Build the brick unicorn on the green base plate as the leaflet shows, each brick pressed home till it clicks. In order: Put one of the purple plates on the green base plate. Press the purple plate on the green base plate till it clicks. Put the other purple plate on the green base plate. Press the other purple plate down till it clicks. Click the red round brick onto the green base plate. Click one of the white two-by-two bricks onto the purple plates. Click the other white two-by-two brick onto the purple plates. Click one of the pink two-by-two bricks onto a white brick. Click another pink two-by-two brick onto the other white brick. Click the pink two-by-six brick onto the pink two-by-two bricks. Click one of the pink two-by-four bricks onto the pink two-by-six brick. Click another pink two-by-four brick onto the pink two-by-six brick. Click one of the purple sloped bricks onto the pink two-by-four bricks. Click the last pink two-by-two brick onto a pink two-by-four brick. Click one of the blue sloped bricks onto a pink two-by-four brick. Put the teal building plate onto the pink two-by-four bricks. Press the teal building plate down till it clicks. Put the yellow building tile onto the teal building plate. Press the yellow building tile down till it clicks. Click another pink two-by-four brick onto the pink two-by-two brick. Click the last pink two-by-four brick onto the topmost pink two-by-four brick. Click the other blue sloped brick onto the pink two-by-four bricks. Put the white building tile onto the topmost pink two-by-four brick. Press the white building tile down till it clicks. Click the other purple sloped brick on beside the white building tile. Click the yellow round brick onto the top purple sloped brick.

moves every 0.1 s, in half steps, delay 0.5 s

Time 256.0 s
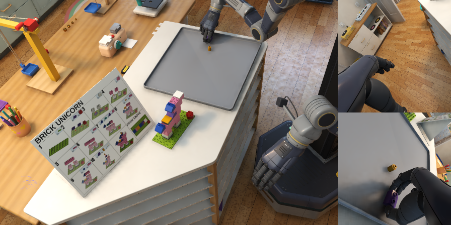C551 R512782591482598509454500411032t515524624i524571625m506571625r490540566l479539559e572746552 L548729369500600500586500551096t515512623i521394624m504394625r487393622l472396602e629728372

Rr500500497l500500498
Rr500501497l500500498
R503494500
R503476500500498500500r500501498l500501498
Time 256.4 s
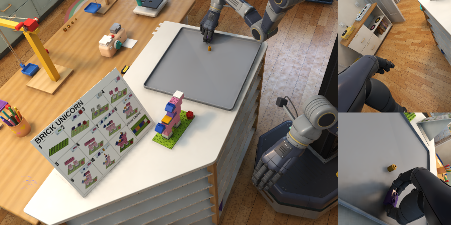C551 R512782591482598509454500411026t515528623i523569625m506569624r490540563l479539557e572746552 L548729369500600500586500551096t515512623i521394624m504394625r487393622l472396602e629728372

R500452500500496500500
R496432499499488501500
R489418492499480501500r500501499l500501499
R473412479500476500500e492470548
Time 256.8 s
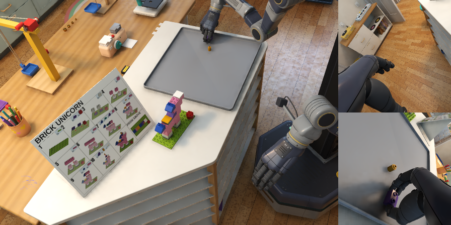C551 R512782591482598509454500411026t515528623i524569625m507569624r490540559l479540554e572746552 L548729369500600500586500551096t515512623i521394624m504394625r487393622l472396602e629728372

R457416464500472500500e502460561
R450424454500472500500r499501499e492454557
R446432447500472500500e474454544
R444444434497472500500e464464529
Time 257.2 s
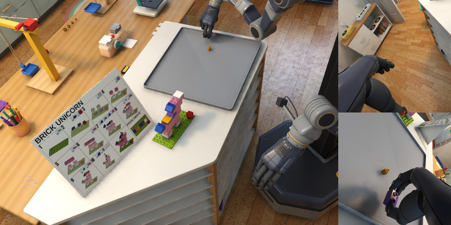C551 R512775591481598509456500410026t515528623i524569625m507569624r490541557l479540552e570744554 L548729369500600500586500551096t515512623i521394624m504394625r487393622l472396602e629728372

R448456422497472500500e458472515
R454466413499472501500e456480502
R455474409500472503500e463476503
R459480404499472501500e469468515
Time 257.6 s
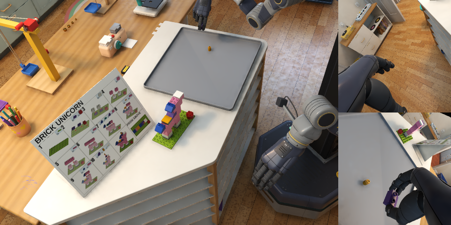C551 R504757585480598505475500403026t515528623i524569625m507569624r490542557l478541551e568736566 L548729369500600500586500551096t515512623i521394624m504394625r487393622l472396602e629728372

R463484403499472501500e469460517
R466490403499472501500e463460512
R468494401499472501500e453458505
R469496400500472500500e446464492
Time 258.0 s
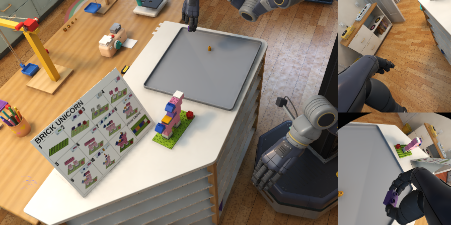C551 R491745567480598500498500400026t515528623i524569625m507569624r490543556l478541551e559729570 L547729369500600500586500551096t515512623i521394624m504394625r487393622l472396602e629728372

R469496400499472501500e439474474
R469498400499472501500e437480461
R472498400499472501500e434480453
R473498399499472501500e436480446
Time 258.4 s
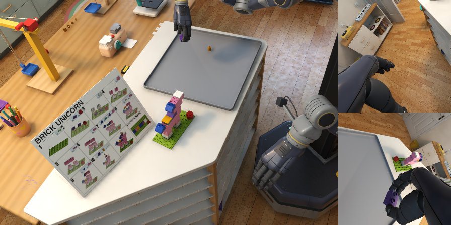C551 R482742546480598496520500402026t515528623i524569625m507569624r490543556l478541551e552721573 L548729369500600500586500551096t515512623i521394624m504394625r487393622l472396602e629728372

R475498397500472500500e437476439
R477498397500472500500e440474433
R483498397499472501500e444474429
R487496396499472501500e449472423
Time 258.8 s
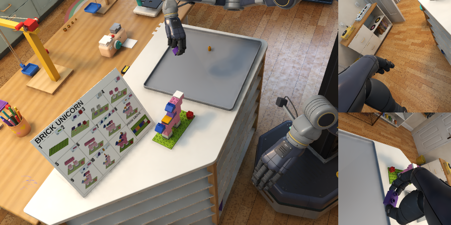C551 R475741524482598492541500409026t515528623i524569625m507569624r490543556l478541551e539715568 L548729369500600500586500552096t515512623i521394624m504394625r487393622l472396602e629728372

R493494395499472501500
R504496398500474500500
R516496404500474500500
R520496413499476501500
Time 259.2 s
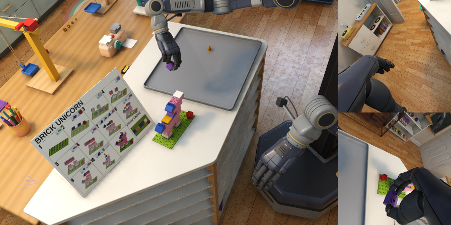C551 R469741501484598488559499419026t515528623i524569625m507569624r490543556l478541551e525710555 L548729369500600500586500551096t515512623i521394624m504394625r487393622l472396602e629728372

R522500429499480501500
R516514457499488501500
R508522483
R503518497500498500500
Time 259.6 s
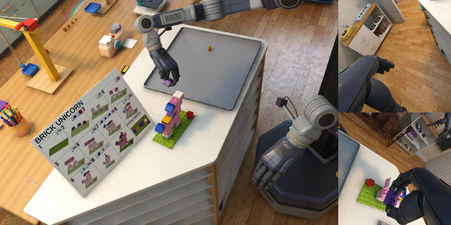C551 R467741478488598484575499434026t515528623i524569625m507569624r490543556l478541551e516704537 L548729369500600500586500552096t515512623i521394624m504394625r487393622l472396602e629728372

hold
hold
hold
R504498504499500501500e499496507
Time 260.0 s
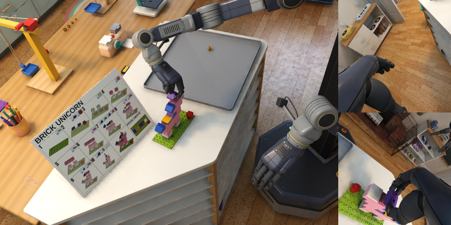C551 R471742462490598482584499445026t515528623i524569625m507569624r490543556l478541551e513703526 L548729368500600500586500551096t515512623i521394624m504394625r487393622l472396602e629728372

R507500507497498503500
R506502506
R504506504
R503506503
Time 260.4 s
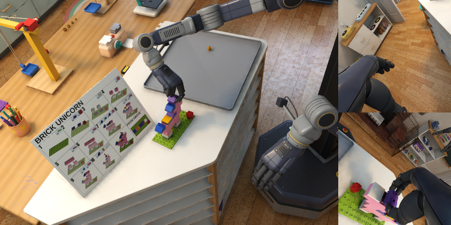C551 R471744462490598482584499446026t515528623i524569625m507569624r490543556l478541551e513703525 L548729369500600500586500551096t515512623i521394624m504394625r487393622l472396602e629728372

R503506503
hold
hold
R500504500t502521494i499488497m499489497
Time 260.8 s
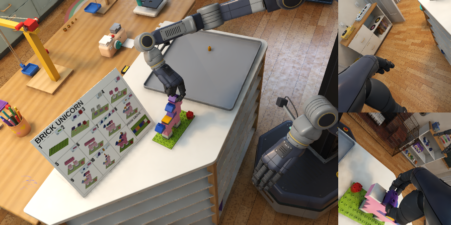C551 R472745463489598481585499447026t515528623i524569625m507569624r490543556l478541551e513704527 L548729369500600500586500551096t515512623i521394624m504394625r487393622l472396602e629728372

R500510500t503525492i498486496m499487496
R499514499t503526491
R499518496500500500500t503527490i498485495m499486495
R499518496
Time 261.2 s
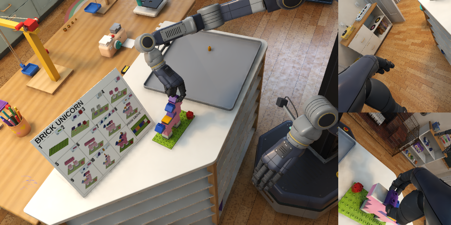C551 R472746463489598481585499447026t515528623i524569625m507569624r490543556l478541551e514704527 L548729369500600500586500552096t515512623i521394624m504394625r487393622l472396602e629728372

R499520496
R497522497
R499520499t503528490i498486497m500487496
hold
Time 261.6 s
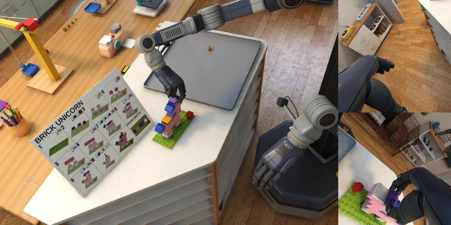C551 R472747463489598481585499447026t515528623i524569625m506569624r490543556l478541551e514705526 L548729369500600500586500552096t515512623i521394624m504394625r487393622l472396602e629728372

hold
R501510501t502522493i499489497m500490497
R503502506t501508498i500496499m500496499
R504500504t500499500i500501500m500501500
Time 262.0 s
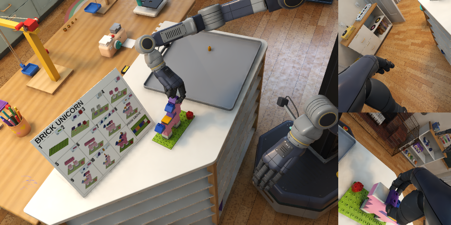C551 R472747462489597480585499447025t515528623i524568624m506568624r490543556l478541551e514705526 L548729369500600500586500551096t515512623i521394624m504394625r487393622l472396602e629728372

Rt500498500i500502500m500502500
Rt500497500i500503500m500503500
R503500503
hold
R503494500t500495500i500502500m500502500r500498503l500499503
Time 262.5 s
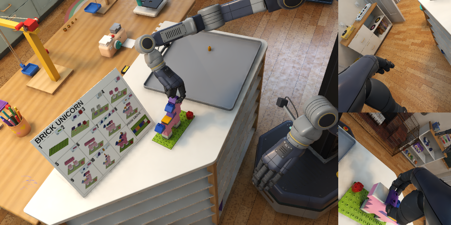C551 R472747463489597481585499447026t515527623i524569625m506569624r490543556l478541551e514705526 L548729368500600500586500552096t515512623i521394624m504394625r487393622l472396602e629728372

R503474500t500495501i500503501m500503501r500498506
R503456506500502500500t500495501r500498506l501498504
R513458532501514499500r500500502l501499504
R525472560503528497500t500505500i500495500m500496500r500500505l501499505e522520575
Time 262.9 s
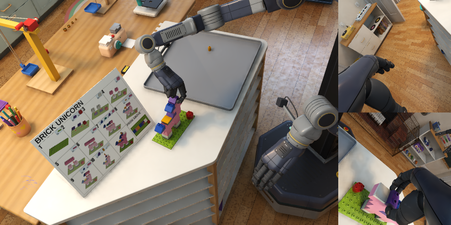C551 R472747463489598481585499447033t515524623i524572625m506572624r490543556l478541551e514705527 L548729369500600500586500551096t515512623i521394624m504394625r487393622l472396602e629728372

R532490584503540494500i500493500m500495500e541538596
R538502598503544494500t500505500i500493500m500495500e555548598
R538506601503546494500t500501500i500498500m500498500e568550591
R538504598501546493500t501506499i499496499m500497499r500500499l500500499e572544578
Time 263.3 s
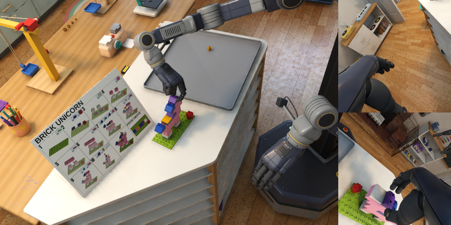C551 R472742463489598481585499447041t515519624i524575626m506575625r490540561l478540555e513704527 L548729369500600500586500551096t515512623i521394624m504394625r487393622l472396602e629728372

R538502598501546493500t500502500i500499500m500498500r501500500l501500500e575538570
R540502600501546493500t501504499i500497499m500498499r500500499l500500499
R538500601501546493500t500499500i500501500m500499500r500500501l500500501
R538500601501544493500i500501500
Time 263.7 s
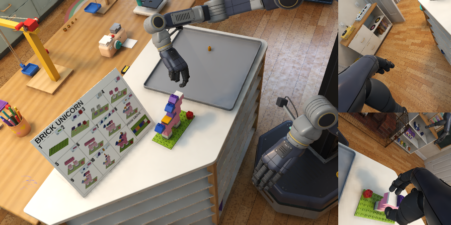C551 R478739480487598487567499426031t515523624i524569626m506570625r490540566l479539559e522711547 L548729369500600500586500551096t515512623i521394624m504394625r487393622l472396602e629728372

R538500601501544493500t500499501m500500501
R537502600500546492500e581522529
R537506600498546493500e580520522
R537512600498544493500e579522510
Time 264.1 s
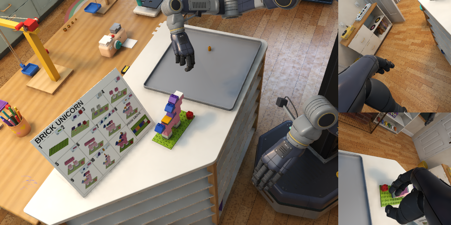C551 R486740502488599492537497407025t515527624i524566625m506568625r490540566l479539559e540721563 L548729369500600500586500551096t515512623i521394624m504394625r487393622l472396602e629728372

R538520598498544493500e575524500
R535528596498546493500e562536479
R534540591497546494500e539556446
R531552586497546494500e520562425
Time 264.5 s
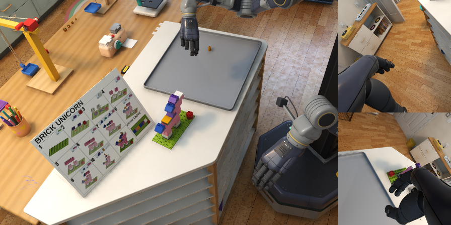C551 R494741525491599495502496400026t515526624i524567625m506567625r490540567l479539560e558727571 L548729369500600500586500551096t515512623i521394624m504394625r487393622l472396602e629728372

R528566575497544494500e512556419
R525576566497544494500e510546426
R522574555497540497500e509534439
R518564545497532497500e506522450
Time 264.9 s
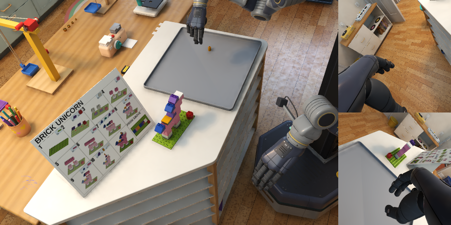C551 R502745547494600496468494405026t515526625i524567625m506567625r490540567l479539560e574734570 L548729369500600500586500551096t515512623i521394624m504394625r487393622l472396602e629728372

R513550535500524497500e499514463
R510536524500518497500e497510472
R506518511500510500500
hold
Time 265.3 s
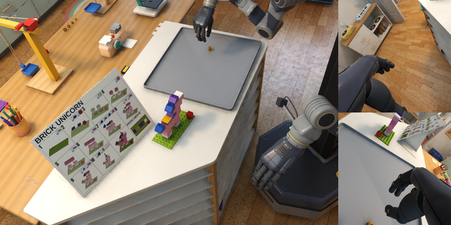C551 R508759564496600494437493422026t515527625i524567625m506567625r490540567l479539560e579746554 L548729369500600500586500552096t515512623i521394624m504394625r487393622l472396602e629728372

hold
R501520501
R501540501t500503500i500497500m500496500e493508479
R501548499t500505499i500498500m500498499r500500499l500500499e488508475
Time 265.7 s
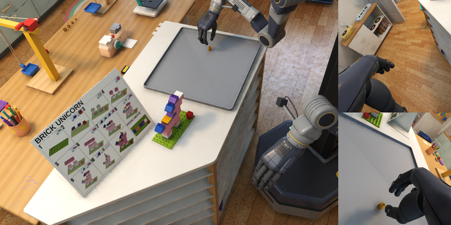C551 R511770572497600492423493437026t515526625i524567625m506567625r490540567l479539560e579750545 L548729369500600500586500551096t515512623i521394624m504394625r487393622l472396602e629728372

R501542499t500503500i500497500m500497500e491506477
R503524500t500503499m500498499
R501506501t500499500i501500500m500501500
Rt500499500i500499500m500500501l501500500
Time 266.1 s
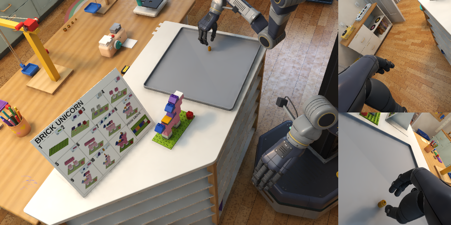C551 R511773572496600493422493438026t515526625i524567625m506567625r490540567l479539560e579750544 L548729369500600500586500551096t515512623i521394624m504394625r487393622l472396602e629728372

Rt500502501i500496500m500497501
Ri500495500m500495500
Rt500504500i500495500m500494499
Rt500506500i500495500m500494500
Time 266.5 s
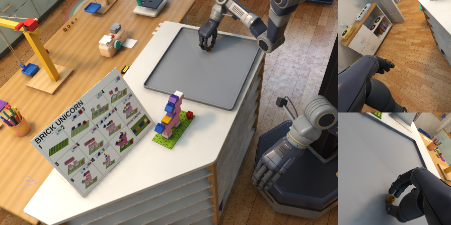C551 R511781572496600493422493438018t515531624i524564625m506564625r490540566l478539559e578751540 L548729369500600500586500551096t515512623i521394624m504394625r487393622l472396602e629728372

Rt500501500i500499500m500495500
Rm500495500
Rt500500499m500494500
Rt500507498i499496499m500499499
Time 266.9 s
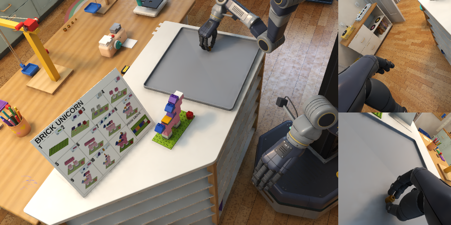C551 R511781572496600493422493438013t515532625i524560626m506560625r490540566l479539559e578751540 L548729369500600500586500551096t515512623i521394624m504394625r487393622l472396602e629728372

Rt501512497i499494498m500499498r500500498l500500498
Rt501513497r500500497
Rt501510497m500497498r500500497l501500497
Ri498494498r500500497
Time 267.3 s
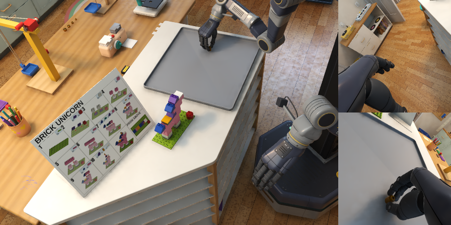C551 R511781572496600493422493438010t515532625i524559626m506555626r490540566l479539559e578751540 L548729369500600500586500551096t515512623i521394624m504394625r487393622l472396602e629728372

Ri498493498r500500497l501501498
Rr500500497l500500498
hold
R503496500t501510498r500501497l500500498
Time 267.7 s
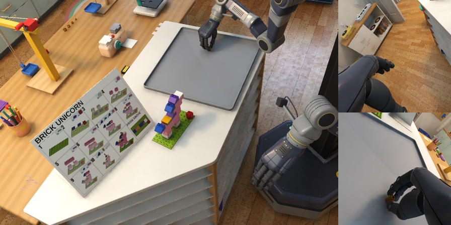C551 R511781572496600493422493438007t515535624i525559626m507555625r490540563l479539557e578751540 L548729369500600500586500551096t515512623i521394624m504394625r487393622l472396602e629728372

R503476500l500501498
R501452499500498500500t502510497i499493498r500501498e483496506
R499430496500496500500t502511497m499496499l500501499
R496418490500494500500r500501499l500501499
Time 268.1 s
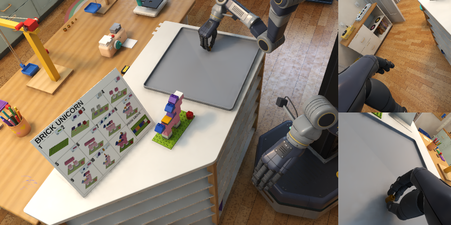C551 R511781572496600493422493438007t515535624i524559626m507555625r490540560l479539554e578751540 L548729369500600500586500551096t515512623i521394624m504394625r487393622l472396602e629728372

R493410473500494500500i498492497m499496498
R487408456499494499500t502512496i498491497r499501499l500501499
R484412445499492499500m500497498r499501499
R481418437500492500500e485486530
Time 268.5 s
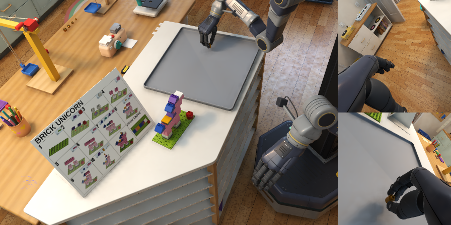C551 R511774572496600493423493437007t515535625i524559626m507555625r490541557l479540552e576751540 L548729369500600500586500552096t515512623i521394624m504394625r487393622l472396602e629728372

R476430427499492501500r500501499e491486530
R473442418497492500500e479488516
R472456408497492500500e473492502
R469468403499494501500e482492507
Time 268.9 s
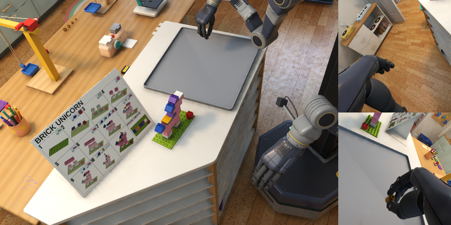C551 R508755565497600493426493433005t515536625i525559626m505553624r490542556l478541551e571749545 L548729369500600500586500552096t515512623i521394624m504394625r487393622l472396602e629728372

R468476401499494501500e482490510
R468484401499492501500i497490497m500498500e475490500
R468490401499492501500
R467496399499494501500
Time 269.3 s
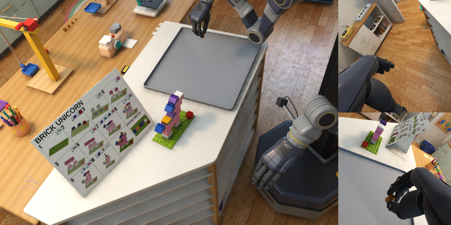C551 R502741548498600493430493429005t515536624i525559626m506553624r490543556l478542551e567746550 L548729369500600500586500552096t515512623i521394624m504394625r487393622l472396602e629728372

R467498399499494501500
R469498400499492501500
R468498401499492501500
R466498400499494501500
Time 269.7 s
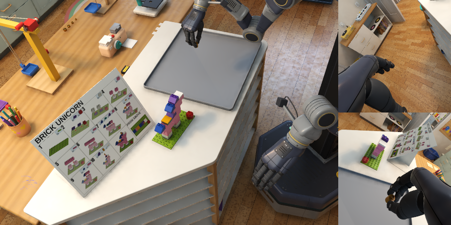C551 R495736526498600492434493425005t515536624i524559626m506553625r490543556l478542551e562744551 L548729369500600500586500552096t515512623i521394624m504394625r487393622l472396602e629728372

R466498400499494501500
R466498400499494501500e447476477
R468496401499492501500
R469496406499492501500
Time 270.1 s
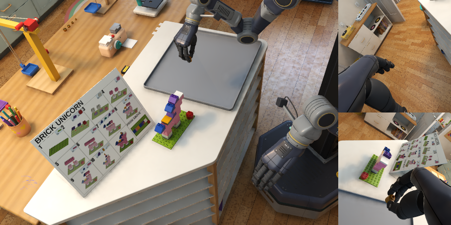C551 R487736504499600492439493421005t515536624i524559626m506553625r490543556l478542551e553742547 L548729369500600500586500551096t515512623i521394624m504394625r487393622l472396602e629728372

R472496414499494501500
R476500430500496503500
R485514458i498489496m500499499
R494524483
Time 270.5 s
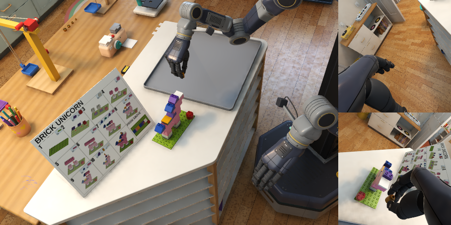C551 R480736481499600491443493418005t515536624i524559626m506553625r490543556l478542551e542738542 L548729369500600500586500552096t515512623i521394624m504394625r487393622l472396602e629728372

R500518497
hold
hold
hold
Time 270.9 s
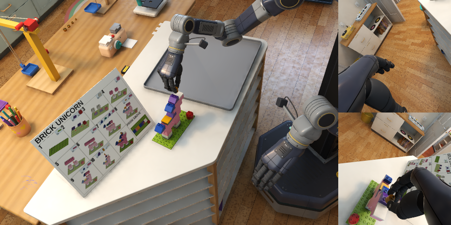C551 R474736464499600492447492416005t515536624i524559626m506553625r490543556l478542551e533732534 L548729368500600500586500551096t515512623i521394624m504394625r487393622l472396602e629728372

R500500503499500499500
hold
R501502504
R501504504
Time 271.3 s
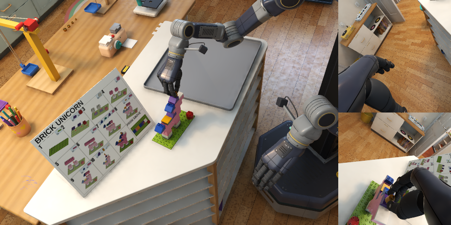C551 R474739462499600491446492416005t515536624i524559626m506553625r490543556l478542551e533733533 L548729369500600500586500551096t515512623i521394624m504394625r487393622l472396602e629728372

R501506501
R503506500
R503504500
hold
hold
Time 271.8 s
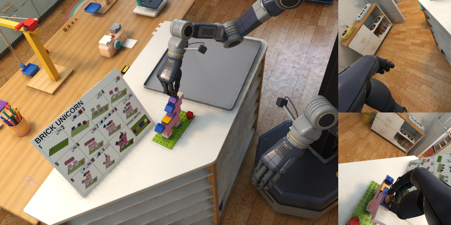C551 R473739463499600491446492416005t515536624i524559626m506553625r490543556l478542551e534733533 L548729369500600500586500551096t515512623i521394624m504394625r487393622l472396602e629728372

Rm501500500
R504502499
hold
hold
